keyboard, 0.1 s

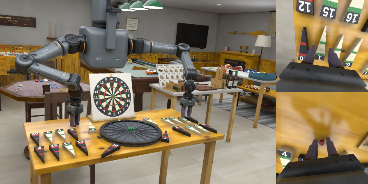R -349 570 1454, 0 100 0, 53 1 85, 31. L 372 533 1661, 0 100 0, -88 0 -48, 43. Base. Camera 586, 2 23 97, 100 -7 0

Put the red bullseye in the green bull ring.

R> x20
